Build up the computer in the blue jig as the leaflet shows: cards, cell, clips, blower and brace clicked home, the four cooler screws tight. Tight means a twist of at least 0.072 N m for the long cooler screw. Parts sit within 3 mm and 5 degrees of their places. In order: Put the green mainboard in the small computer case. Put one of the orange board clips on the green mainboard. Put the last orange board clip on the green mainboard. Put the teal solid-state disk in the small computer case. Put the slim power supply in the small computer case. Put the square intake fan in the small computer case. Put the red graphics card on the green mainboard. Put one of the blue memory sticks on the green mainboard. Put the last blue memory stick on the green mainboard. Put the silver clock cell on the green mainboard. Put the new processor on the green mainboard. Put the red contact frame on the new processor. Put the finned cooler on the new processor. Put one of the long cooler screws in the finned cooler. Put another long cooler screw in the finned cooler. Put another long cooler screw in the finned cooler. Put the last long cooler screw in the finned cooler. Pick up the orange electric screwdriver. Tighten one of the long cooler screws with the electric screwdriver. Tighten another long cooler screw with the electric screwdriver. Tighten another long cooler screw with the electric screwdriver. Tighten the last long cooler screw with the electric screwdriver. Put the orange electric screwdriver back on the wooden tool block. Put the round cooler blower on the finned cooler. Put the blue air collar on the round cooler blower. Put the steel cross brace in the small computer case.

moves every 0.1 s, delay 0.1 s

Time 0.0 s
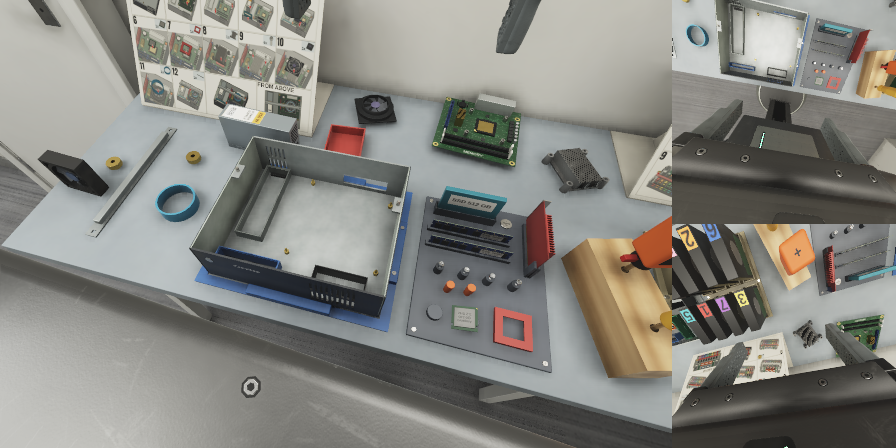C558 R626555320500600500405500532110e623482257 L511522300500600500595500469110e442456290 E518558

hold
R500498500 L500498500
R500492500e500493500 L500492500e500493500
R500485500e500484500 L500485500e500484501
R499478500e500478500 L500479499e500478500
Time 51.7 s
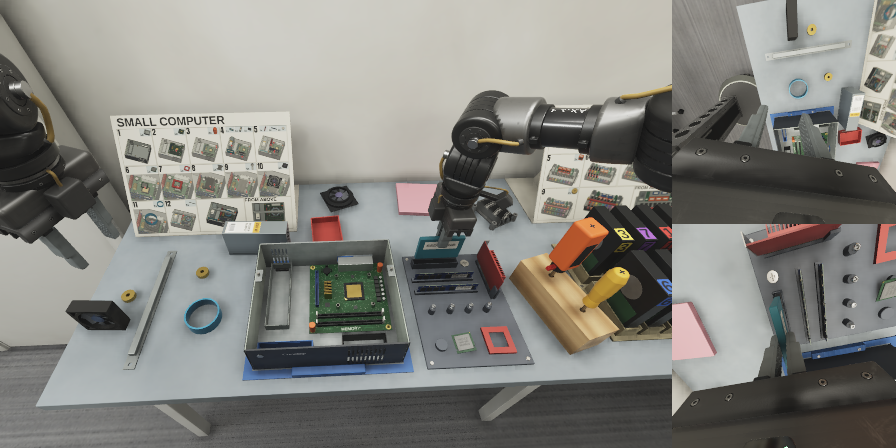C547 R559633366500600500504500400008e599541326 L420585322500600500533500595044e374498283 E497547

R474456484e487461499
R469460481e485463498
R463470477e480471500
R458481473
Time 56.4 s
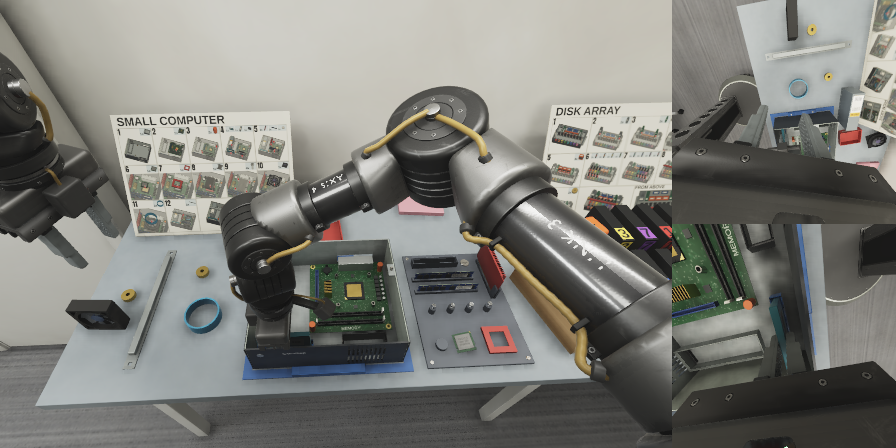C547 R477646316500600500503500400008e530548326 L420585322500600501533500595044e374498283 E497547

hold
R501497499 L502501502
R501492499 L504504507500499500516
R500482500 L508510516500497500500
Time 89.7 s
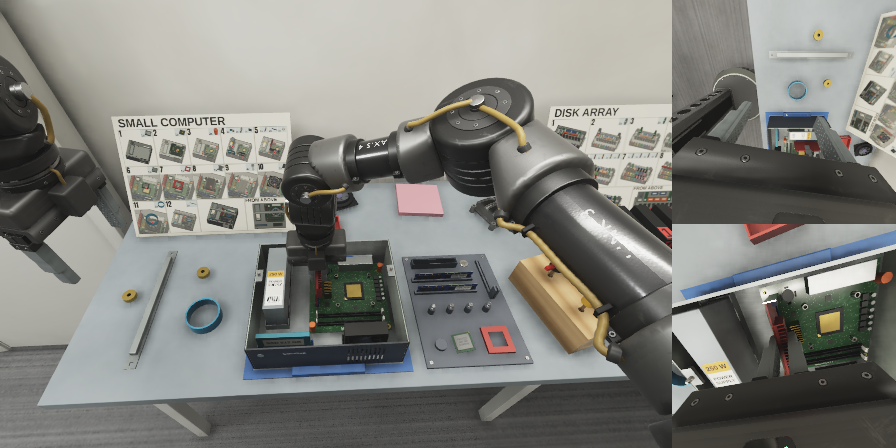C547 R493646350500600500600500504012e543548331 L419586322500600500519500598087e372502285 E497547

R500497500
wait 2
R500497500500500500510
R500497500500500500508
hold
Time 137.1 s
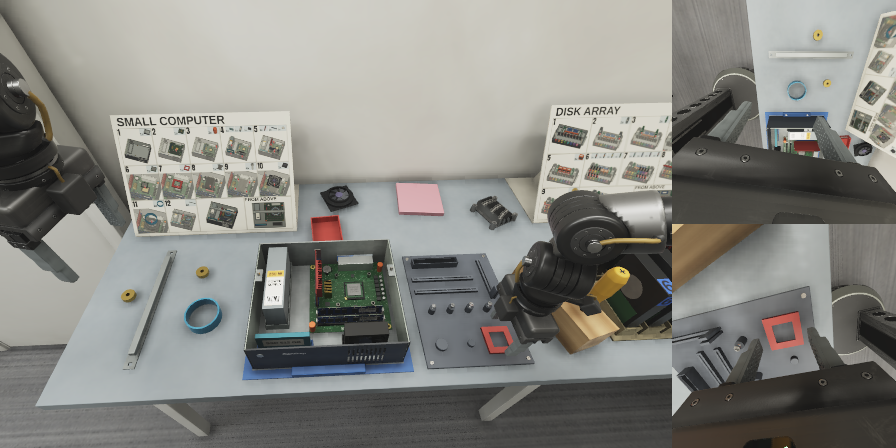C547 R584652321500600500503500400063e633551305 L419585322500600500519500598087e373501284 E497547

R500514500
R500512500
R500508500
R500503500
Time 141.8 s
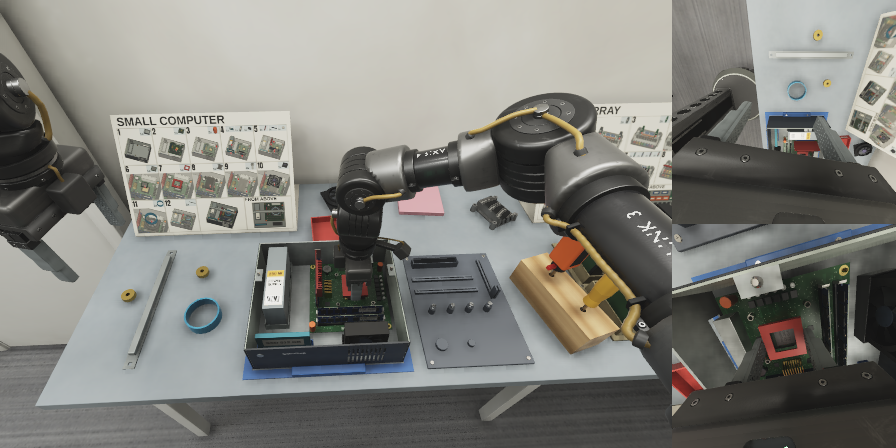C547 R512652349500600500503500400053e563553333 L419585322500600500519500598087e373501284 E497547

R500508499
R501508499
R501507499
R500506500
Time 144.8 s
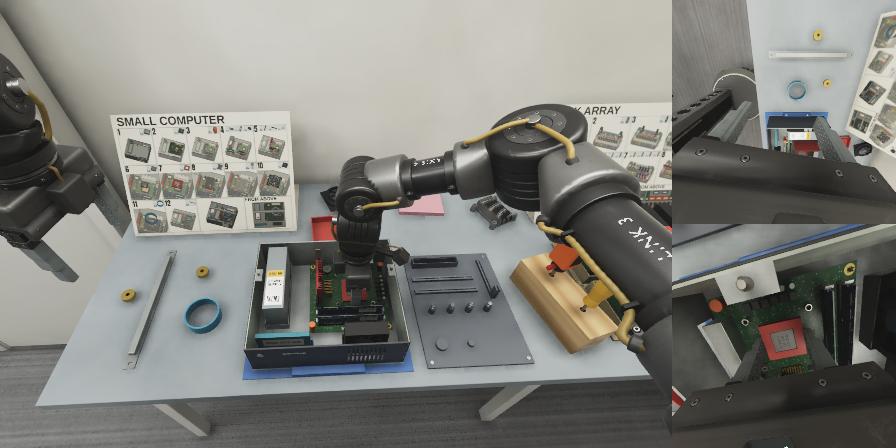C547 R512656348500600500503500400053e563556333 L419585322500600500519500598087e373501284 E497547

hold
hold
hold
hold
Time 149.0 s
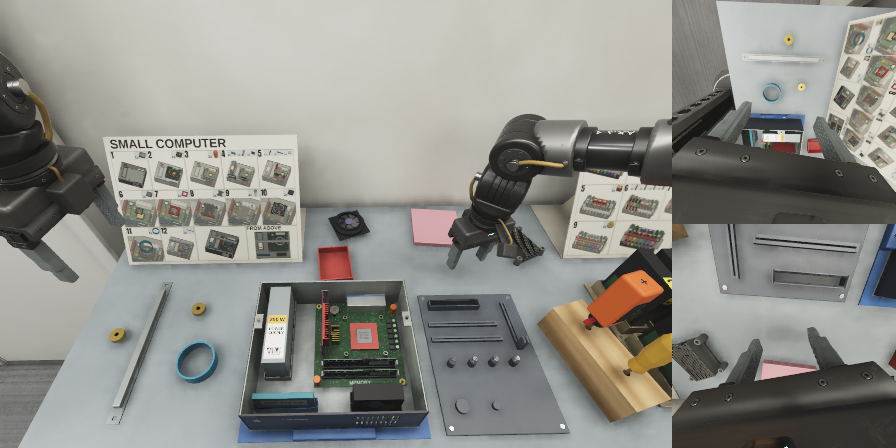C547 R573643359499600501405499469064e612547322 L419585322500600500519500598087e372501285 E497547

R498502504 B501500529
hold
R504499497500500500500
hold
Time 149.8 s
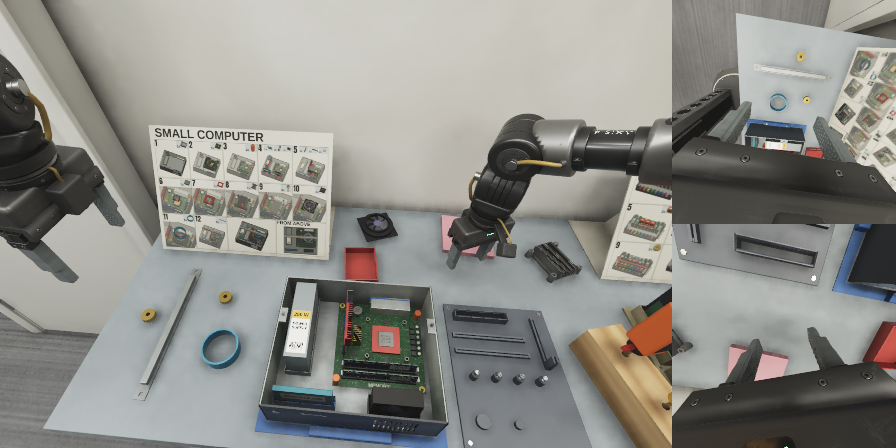C547 R573643358500600500405500469064e613547321 L419585322500600500519500598087e372501284 E497547

hold
hold
hold
R502500501
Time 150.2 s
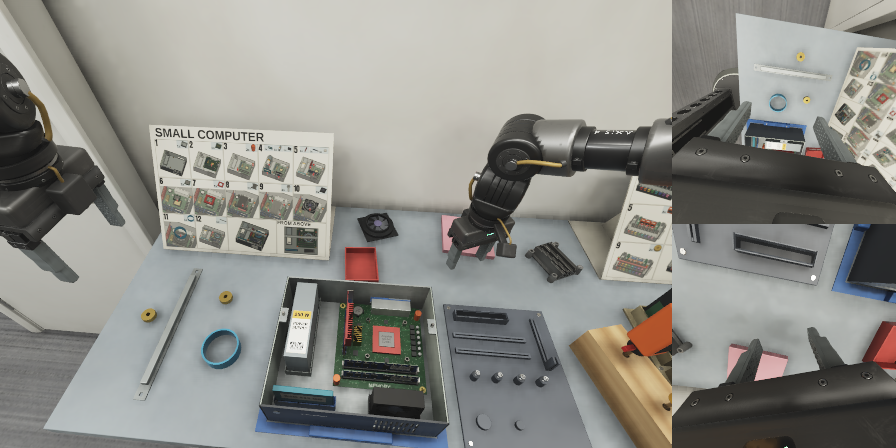C547 R573643358500600500405500469064e612547321 L419585322500600500519500598087e372501284 E497547

R507499501
R518498503
R529497505
R540496506
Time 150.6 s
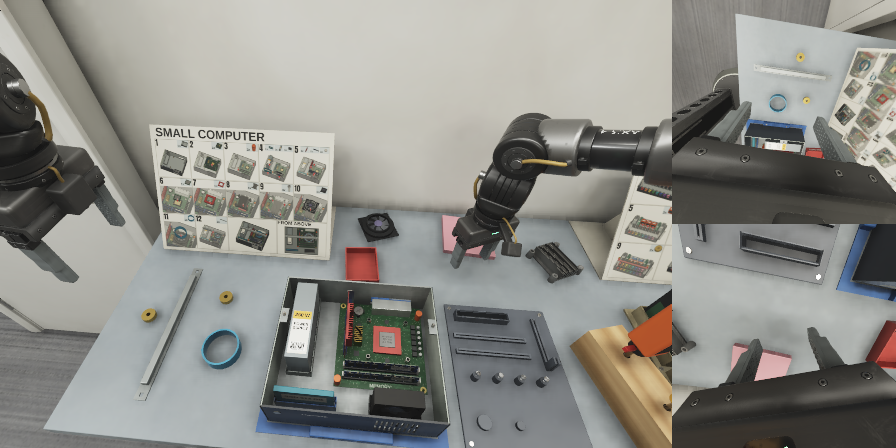C547 R579643359500600500405500469064e617547319 L419585322500600500519500598087e373501284 E497547

R547496508
R550496509
R550496509e515493489
R550496509
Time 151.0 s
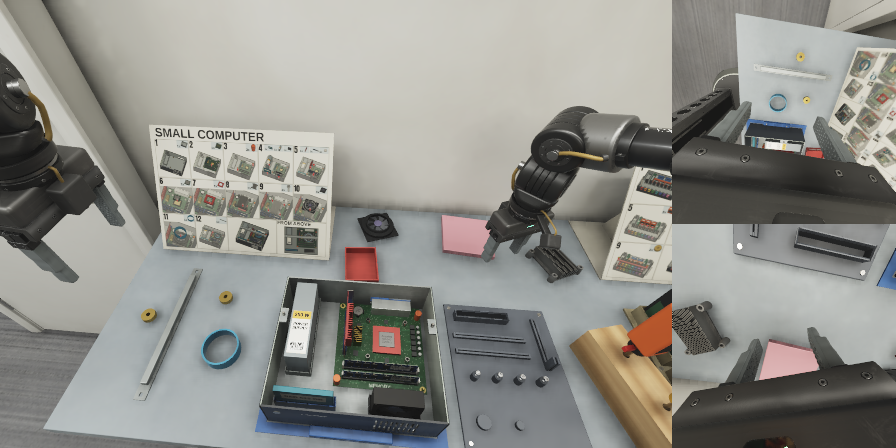C547 R598641363500600500405499469064e624545313 L419585322500600500519500598087e372501284 E497547

R550496509
R550497509
R549499509
R545503507
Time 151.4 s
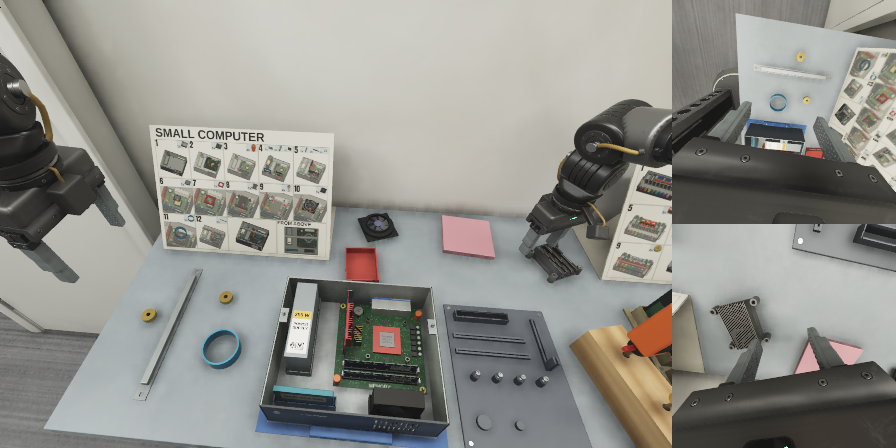C547 R617640366499600500405499469064e627545311 L419585322500600500519500598087e372501284 E497547

R538507507
R525513504
R511516502
R504514501
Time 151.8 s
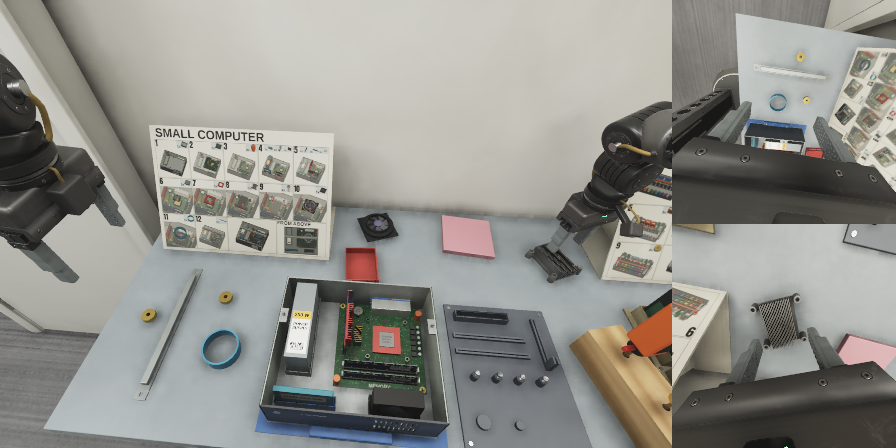C547 R633643368499600500405499469064e626549312 L419585322500600500519500598087e372501284 E497547

R501508501
R500504499
hold
R500500500
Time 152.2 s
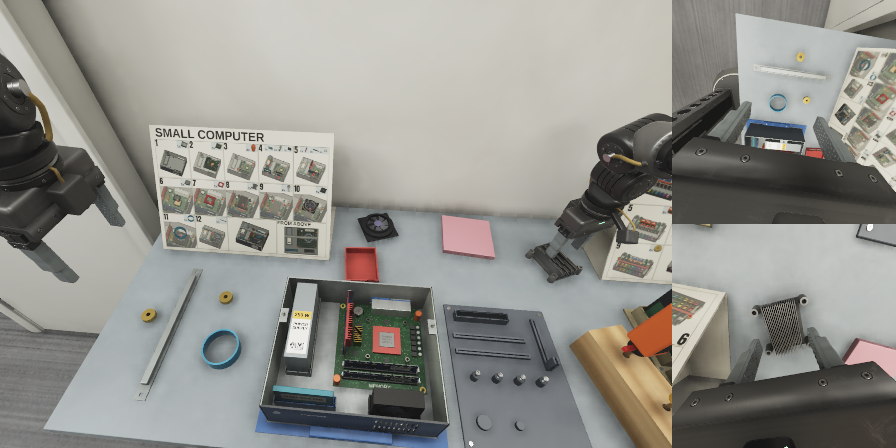C547 R634647368500600500405500469064e625552313 L419585322500600500519500598087e372501284 E497547

hold
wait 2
R499502500
R499505500
R500510500
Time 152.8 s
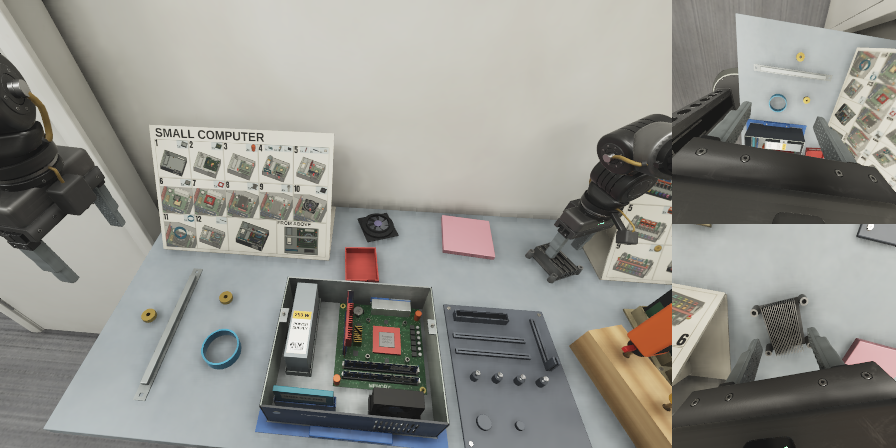C547 R634648369500600500405500469064e625552313 L419585322500600500519500598087e373501284 E497547

R500515500
R500518500
R500517501
R500512500
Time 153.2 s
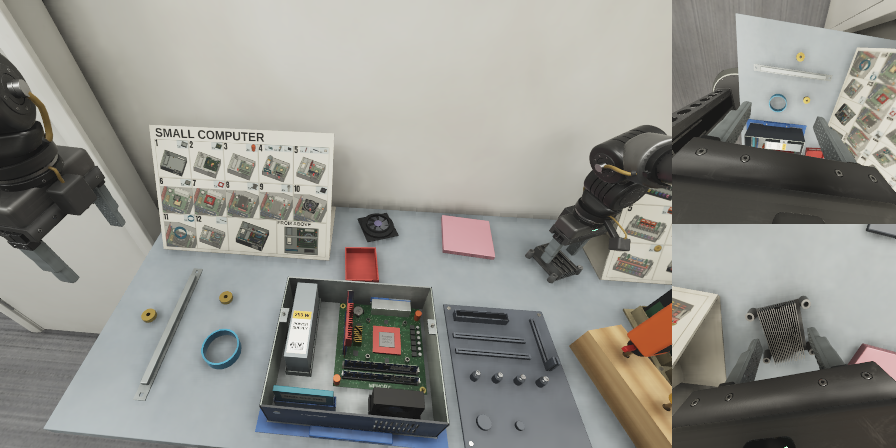C547 R634654369500600500405500469064e622558314 L419585322500600500519500598087e372501284 E497547

R499507500
R500503500
hold
hold
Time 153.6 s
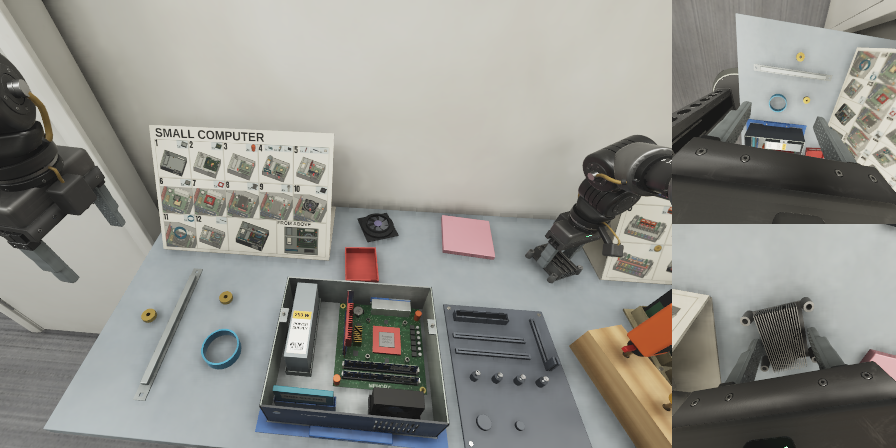C547 R634657369500600500405500469064e622559314 L419585322500600500519500598087e373501284 E497547

R500500500500500500475
hold
hold
hold
hold
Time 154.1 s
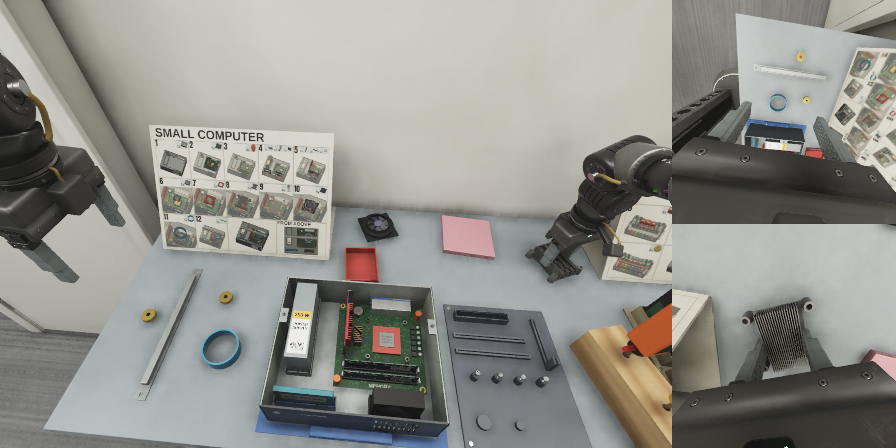C547 R634657369500600500405500469047e621559314 L419585322500600500519500598087e372501284 E497547

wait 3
R500496499
R499492499
R494484499500497500500
R487478497500492500500
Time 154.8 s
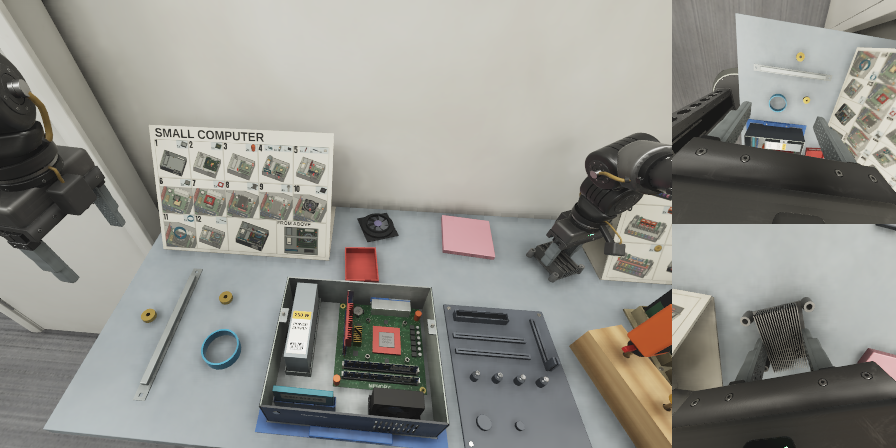C547 R633655368500600500405500469047e622558314 L419585322500600500519500598087e372501284 E497547

R475474492500484500500
R463475489500477500500
R454477487500471500500
R450478486500468500500
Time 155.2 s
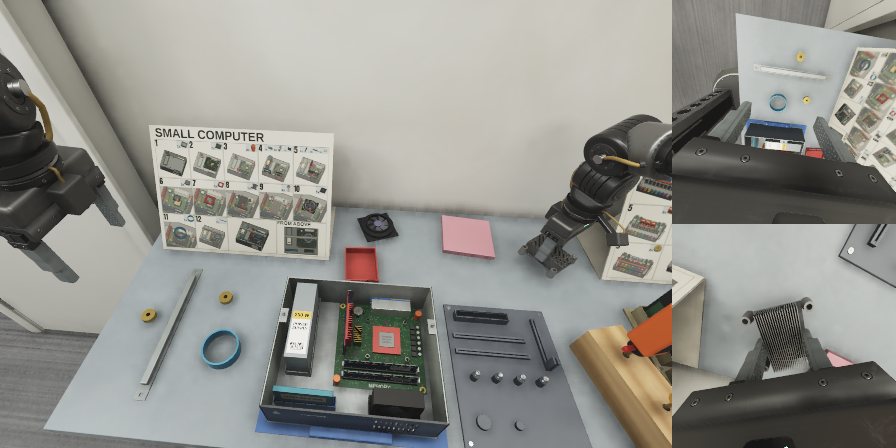C547 R621645366500600500417500445047e627549311 L419585322500600500519500598087e372501284 E497547

R448480486500467500500
R447481486499467500500
R447482485499467500500e488482508
R447483485499467500500e483482511
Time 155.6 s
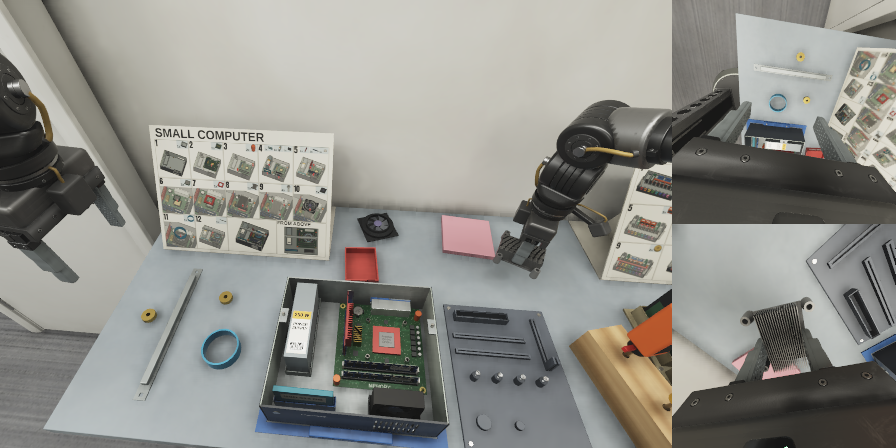C547 R596636359501600500458501409047e625540312 L419585322500600500519500598087e372501284 E497547

R447484485499466500500e479484513
R446485485500466501500e478487513
R446487485500466501500e475488514
R446489485499466500500e470488516
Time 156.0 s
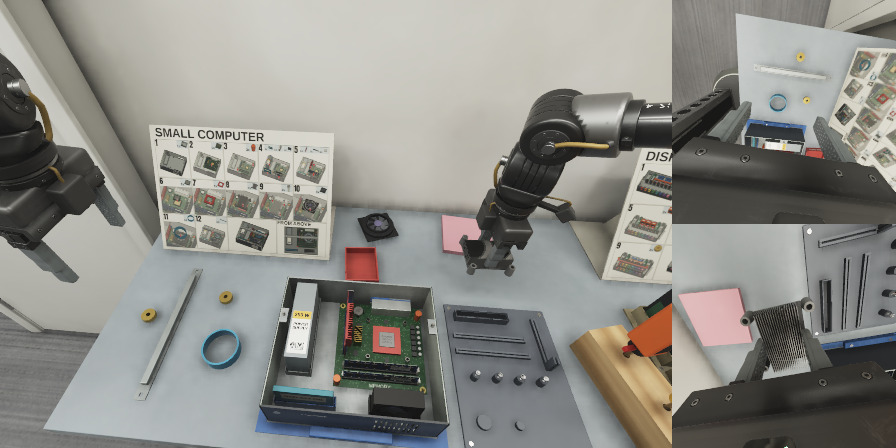C547 R577631353500600500500500400047e619535316 L419585322500600500519500598087e373501284 E497547

R446490486499466500500e464488517
R445491485500466500500e463490516
R445493485500465501500e460492515
R445494485500465501500e458493514
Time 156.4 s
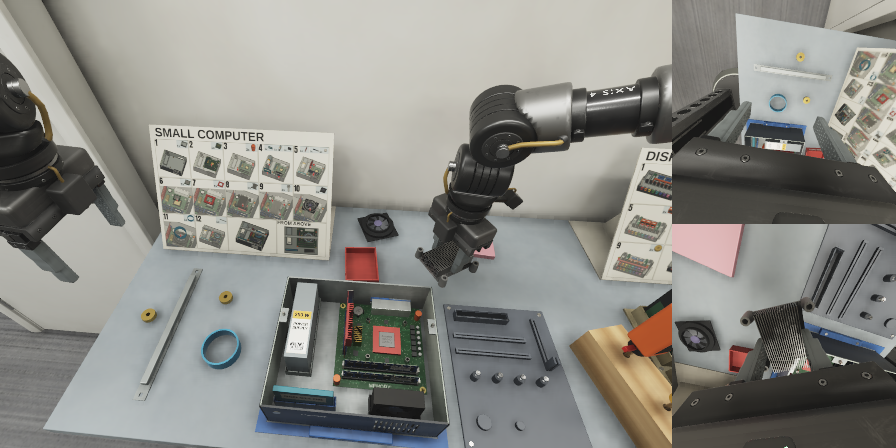C547 R551627347500600500555500417047e600530325 L419585322500600500519500598087e373501284 E497547

R446496484500465500500e454494513
R446498485500466500500e452495511
R445499485500466500500e450497509
R446499485500466500500e449495505
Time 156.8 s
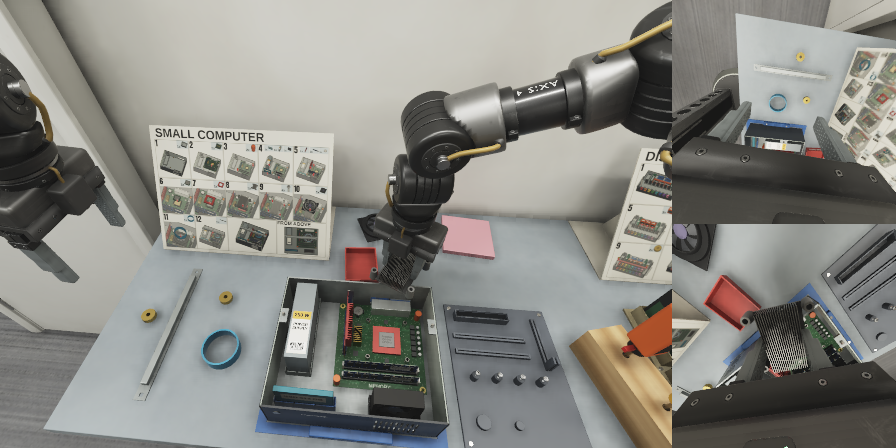C547 R530626341501600500586500449047e585528329 L419585322500600500519500598087e373501284 E497547

R446499485500465501500
R448499485500467501500
R455499487500472500500
R464499490500477500500
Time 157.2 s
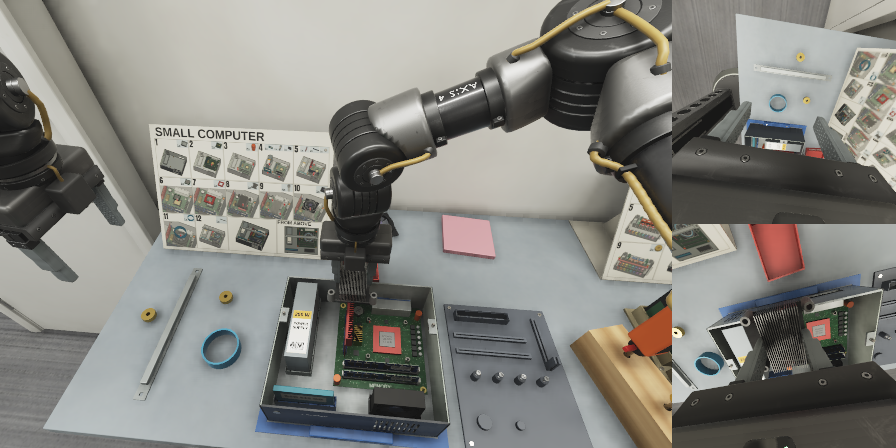C547 R505626334501600500600499501047e558526330 L419585322500600500519500598087e373501284 E497547

R477499494500485500500
R488499496500492500500
hold
R500499500500499501500
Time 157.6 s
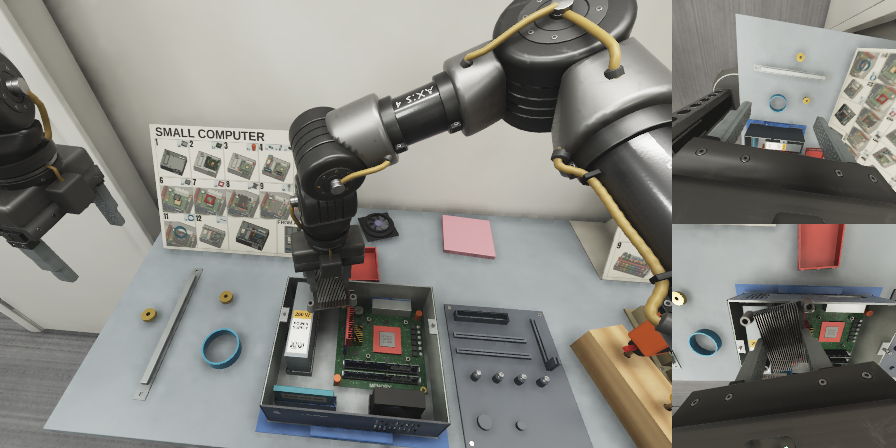C547 R499626333501600500599499516047e552526329 L419585322500600500519500598087e373501284 E497547

hold
hold
B500500499
B497500490
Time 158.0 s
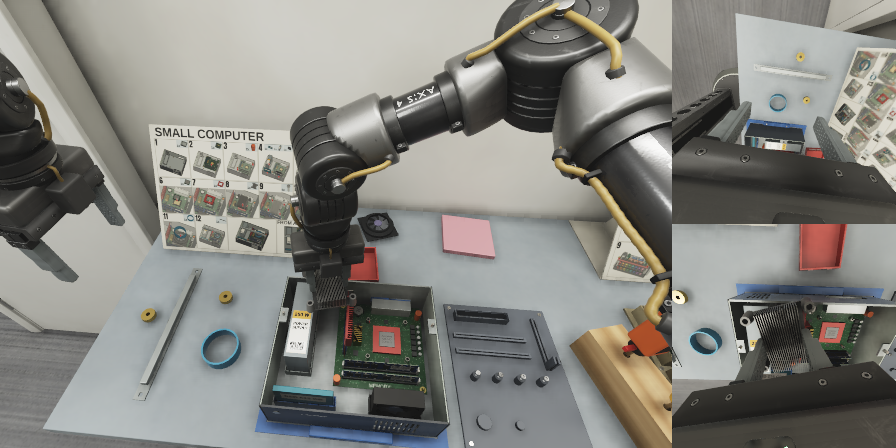C547 R499626333500600500599500517047e552526329 L419585322500600500519500598087e373501284 E497547

B493500473
R502499499 L502499499 B488500454
L504498499 B485501442
R504498499 B483501438
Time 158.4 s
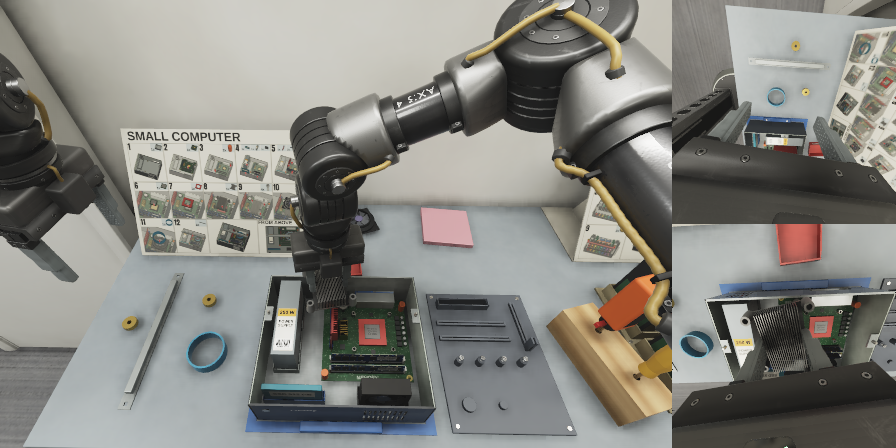C547 R499626333500600500599500517047e550526331 L420585322500600500519500598087e372501282 E497547

R502498499500501500500 L502499500 B484501442
B488501455
B492500472
R497500501 L497501500
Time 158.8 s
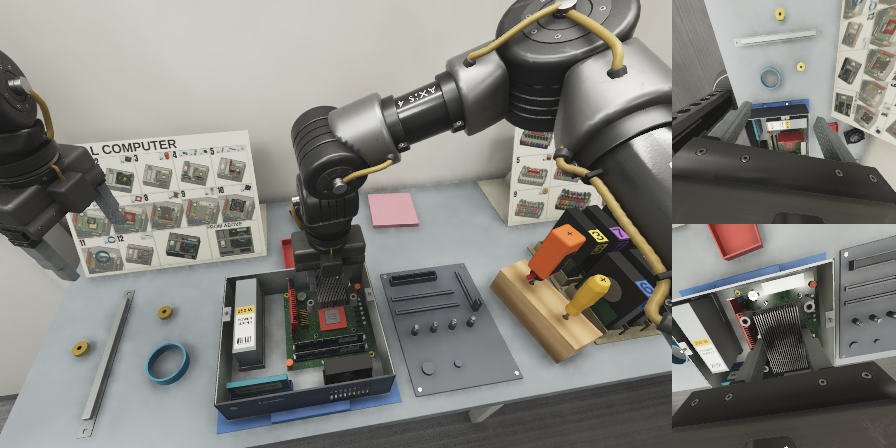C547 R499625333500600500599500516047e551526331 L420585322500600500519500598087e371501284 E497547

R497500501 L497501499
hold
R500499499500499500500
R501499499
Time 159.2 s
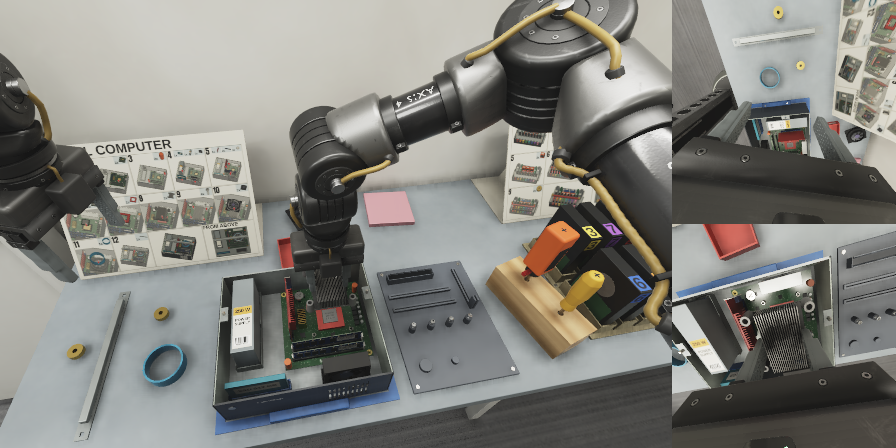C547 R499626333500600500599500516047e553526329 L420585322500600500519500598087e373501284 E497547

hold
hold
hold
R500503500
